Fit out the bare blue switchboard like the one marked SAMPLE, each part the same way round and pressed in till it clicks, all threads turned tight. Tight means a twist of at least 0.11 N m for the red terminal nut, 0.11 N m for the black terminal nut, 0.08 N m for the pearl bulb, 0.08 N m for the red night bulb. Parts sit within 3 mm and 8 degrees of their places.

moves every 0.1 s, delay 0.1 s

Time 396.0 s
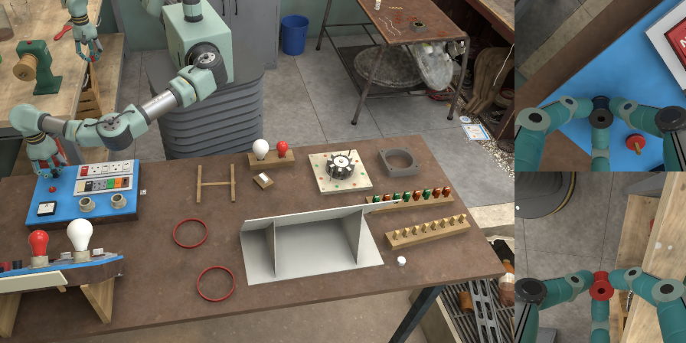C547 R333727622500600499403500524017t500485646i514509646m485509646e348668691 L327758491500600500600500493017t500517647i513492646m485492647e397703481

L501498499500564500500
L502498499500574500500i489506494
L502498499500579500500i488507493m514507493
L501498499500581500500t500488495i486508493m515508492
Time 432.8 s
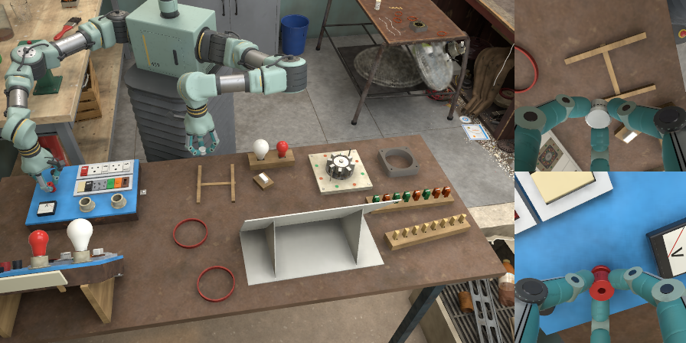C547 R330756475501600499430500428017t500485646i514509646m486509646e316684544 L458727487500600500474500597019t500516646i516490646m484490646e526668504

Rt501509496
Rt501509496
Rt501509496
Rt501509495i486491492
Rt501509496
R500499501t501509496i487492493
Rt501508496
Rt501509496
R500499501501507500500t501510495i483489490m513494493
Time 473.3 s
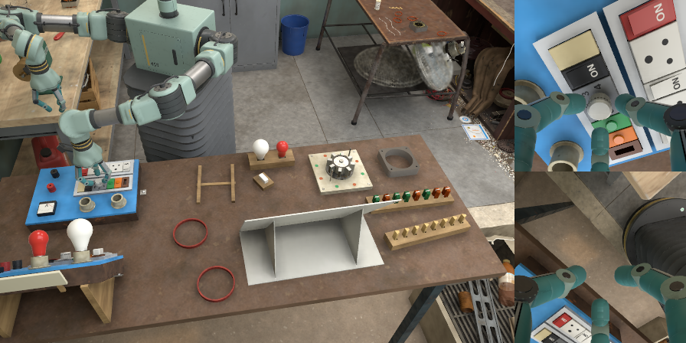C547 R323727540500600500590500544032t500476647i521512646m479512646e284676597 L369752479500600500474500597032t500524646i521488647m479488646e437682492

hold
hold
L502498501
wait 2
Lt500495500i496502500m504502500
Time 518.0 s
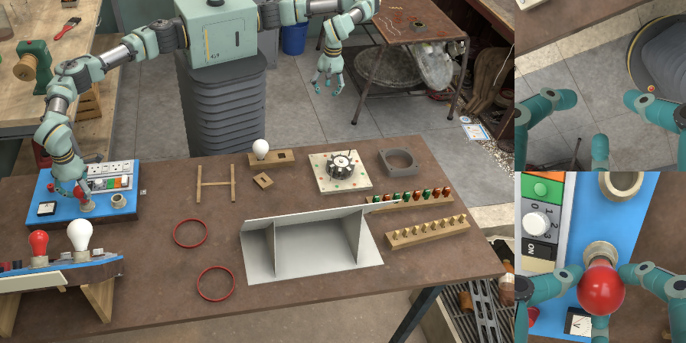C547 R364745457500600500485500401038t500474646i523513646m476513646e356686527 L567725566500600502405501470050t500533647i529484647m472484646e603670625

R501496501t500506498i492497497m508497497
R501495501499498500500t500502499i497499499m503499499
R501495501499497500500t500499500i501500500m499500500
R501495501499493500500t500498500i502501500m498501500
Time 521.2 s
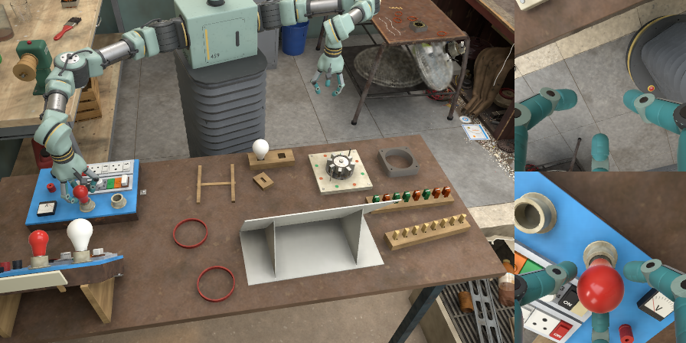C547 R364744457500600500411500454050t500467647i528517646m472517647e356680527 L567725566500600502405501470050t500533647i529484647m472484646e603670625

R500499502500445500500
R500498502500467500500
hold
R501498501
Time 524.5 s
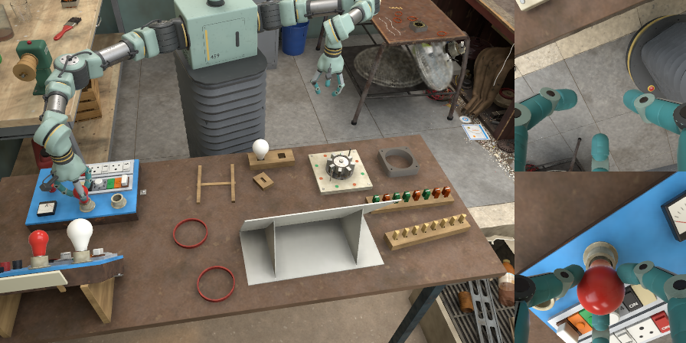C547 R363745456500600500459500591039t500474647i524512646m475515646e356682527 L567725566500600502405501470050t500533647i529484647m472484646e603670625

R501498503500578500500i488497496m509492496
R501498503500579500500
R502498503500579500500
R502498502500579500500e504500497
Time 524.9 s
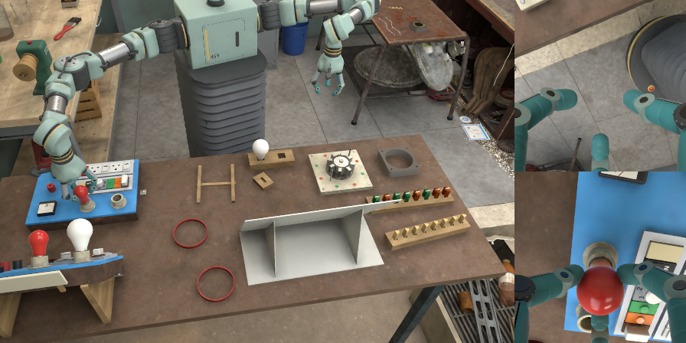C547 R363745457500600500540500592038t500474647i523513646m474514646e356683528 L567725566500600502405501470050t500533647i529484647m472484646e603670625

R502498502500578500500
R502497501500578500500
R502498501499578500500
R502498501499578500500
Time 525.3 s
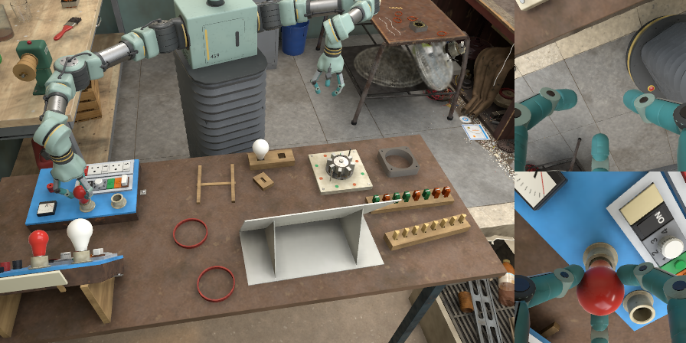C547 R363745457500600500595500532038t500474647i522513646m474514646e356684527 L567725566500600502405501470050t500533647i529484647m472484646e603670625

R502498501499578500500
R502498500499579500500
R501497500499579500500
R501498500499579500500
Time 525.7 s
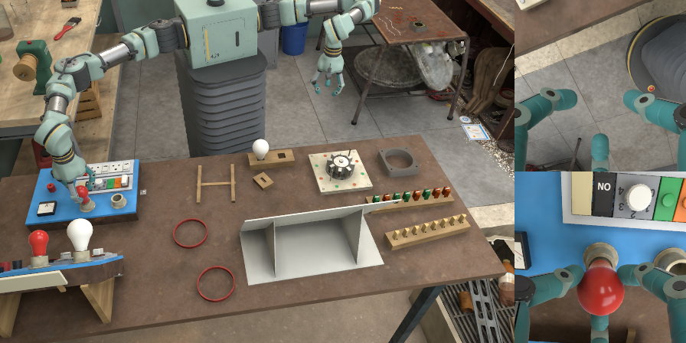C547 R363745457500600500587501451038t500474647i522513646m474514646e355685527 L567725566500600502405501470050t500533647i529484647m472484646e603670625

R501498500499578500500
R500498500499578500500
R500498500499574500500i490497496m511494496
R499497500499556500500
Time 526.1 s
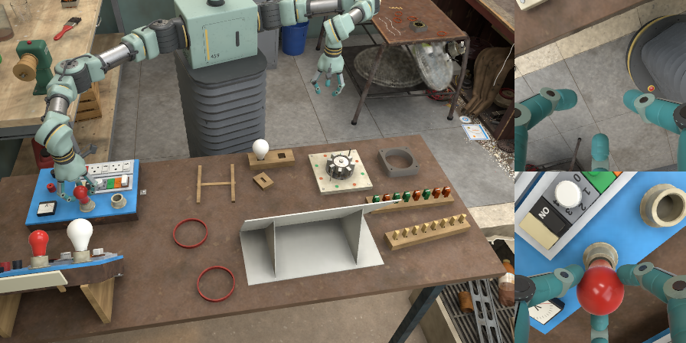C547 R364745457500600500523500403038t500474647i522513646m474514646e356687527 L567725566500600502405501470050t500533647i529484647m472484646e603670625

hold
R499497501
hold
hold
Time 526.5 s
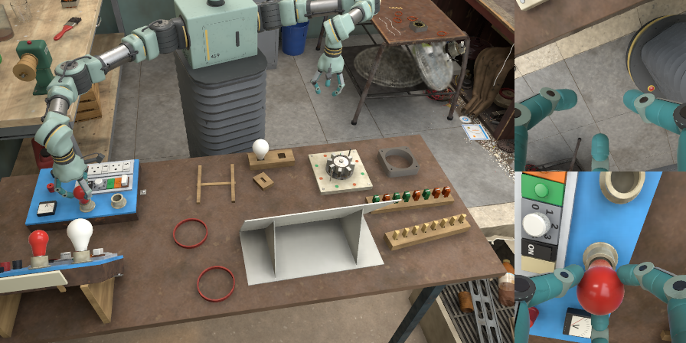C547 R364745457500600500485500401039t500474647i523513646m474515646e355687527 L567725566500600502405501470050t500533647i529484647m472484646e603670625

hold
Rt500507497i492497497m508495497
R499497501500499500500t500502499i497499499m503498499
R499497501500498500500t500499500i501500500m499500500
R499497501500494500500t500498500i502501500m498501500
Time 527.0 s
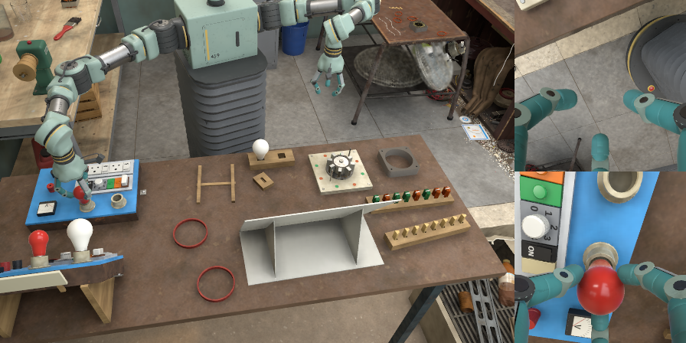C547 R364745457500600500485500401040t500473647i524513646m473515646e355687527 L567725566500600502405501470050t500533647i529484647m472484646e603670625

R499497501500477500500t500497500i502502500m497502500
R499498501500457500500t500497500i503502500m497502500
R499498500500440500500t500497500m499501500
R500498500500431500500m501499500
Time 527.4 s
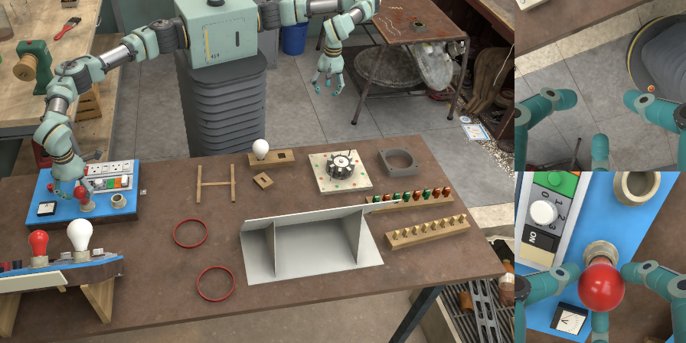C547 R363745457500600500519500402048t500469647i527516646m470517646e356687527 L567725566500600502405501470050t500533647i529484647m472484646e603670625

R500498501500427500500
R500498501500426500500t500498500m501499500
R500498501500425500500i501501500e504492498
R500498502500425500500m500501500
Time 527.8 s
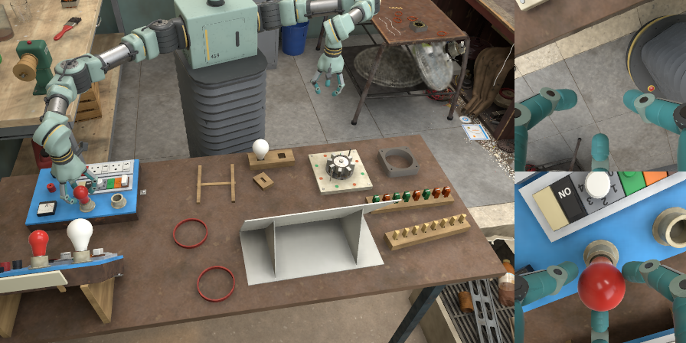C547 R363745457500600500583500444049t500467647i528516646m472516646e356685527 L567725566500600502405501470050t500533647i529484647m472484646e603670625

R501498502500425500500
R501498502500425500500
R501498501500425500500
R500499501500428500500
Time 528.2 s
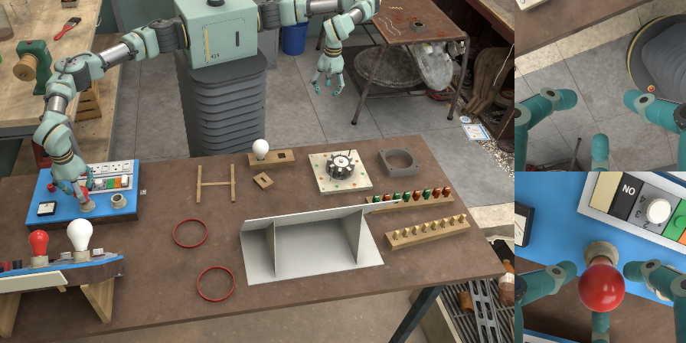C547 R363745457500600500598500520050t500467647i528516646m472517646e356684527 L567725566500600502405501470050t500533647i529484647m472484646e603670625

R500498501500447500500
R500498502500468500500
hold
hold
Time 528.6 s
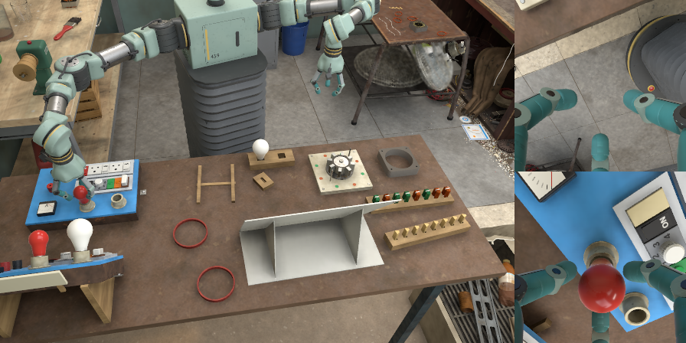C547 R363745457500600500579500561050t500467647i528516646m472517646e356683527 L567725566500600502405501470050t500533647i529484647m472484646e603670625

hold
hold
Rt500505500i497498500m503498500
Rt500506500i496498500m504498500
Rt500506500m504498500
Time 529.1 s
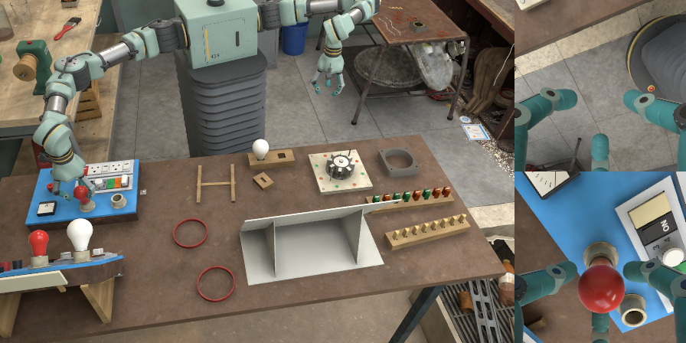C547 R363745457500600500578500563047t500469647i527516646m473516646e356683527 L567725566500600502405501470050t500533647i529484647m472484646e603670625

Rt500506500i496498500m501499500
Rt500506500i496498500m499500500
Rt500502499i498499499m503498499
Rt500505498i495497498m508495498
Rt500506497i493495497m510494497
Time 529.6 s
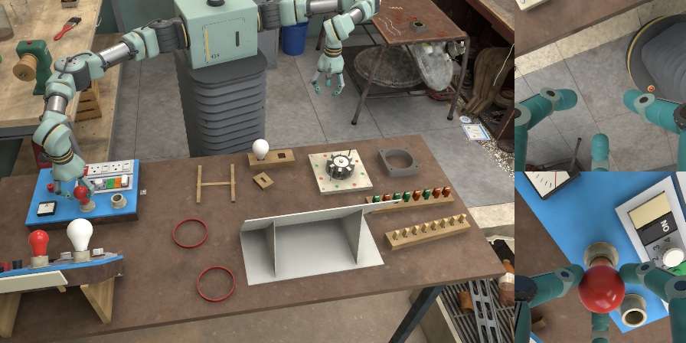C547 R363745457500600500578500562040t500474647i524515646m474515647e356683527 L567725566500600502405501470050t500533647i529484647m472484646e603670625

R501498501499503500500m509495497
R501499502499519500500
R501499502499537500500
R502499502500552499500i492497498
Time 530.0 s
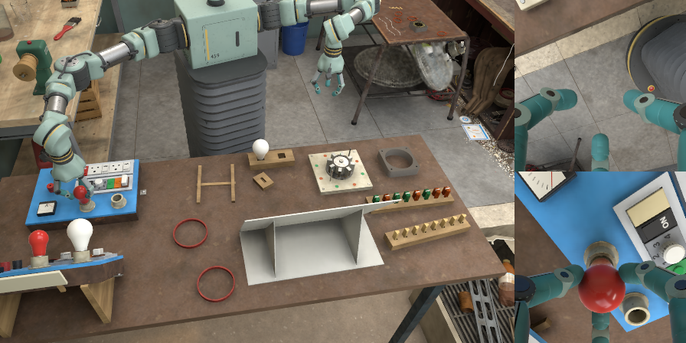C547 R363745457500600500587500550039t500474647i525513646m475515646e356683527 L567725566500600502405501470050t500533647i529484647m472484646e603670625

R502499502500560499500
R502499502500563499500
R502499502500563500500t500508497i491497497m509495497
R502499501500564500500t500509497i490496496m510494496
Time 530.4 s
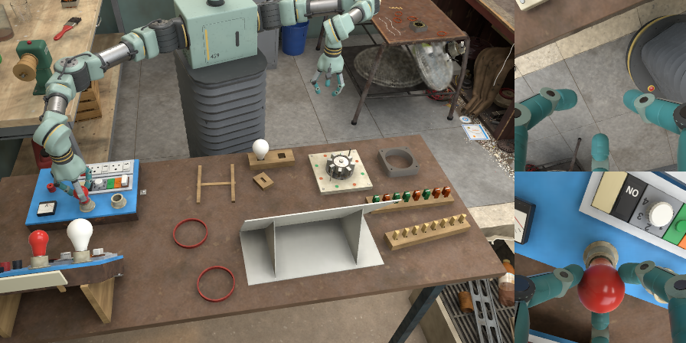C547 R363745457500600500599500488039t500474647i524513646m475514646e355685528 L567725566500600502405501470050t500533647i529484647m472484646e603670625

R502499501500561500500i489496496m511494496
R501499501500545500500
R501499501500527500500m509494496
Ri488498496m509493496
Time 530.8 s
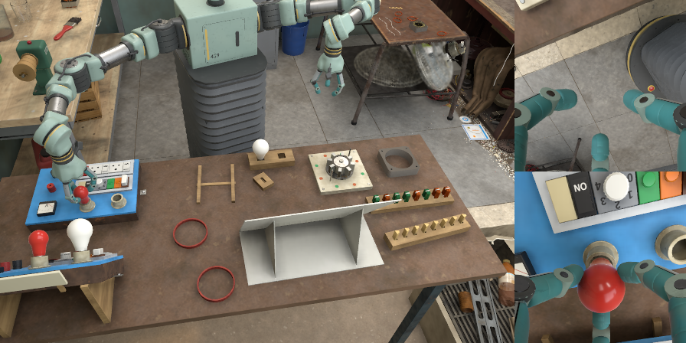C547 R363745457500600500580500439038t500474647i525512646m477515646e355686527 L567725566500600502405501470050t500533647i529484647m472484646e603670625

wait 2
Ri487500496m507491496
Rt500507498i491498498m505493498
Rt500502499i496500499m502498499
Rt500499500i501500500m500501500
Rt500498500i502502500m498502500
Rt500497500i503502500m497502500
